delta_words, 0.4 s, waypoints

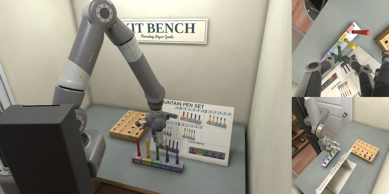R 9 721 921, -1 100 7, -32 -7 95, 10, tips 0 -17 176, 30 121 160, 0 16 178, -30 122 160. Base. Camera 875, -3 45 89, 100 6 0

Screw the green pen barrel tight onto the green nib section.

R down 1 cw 50 close 10t500509496i500487509m500485494r500488509 B500500500
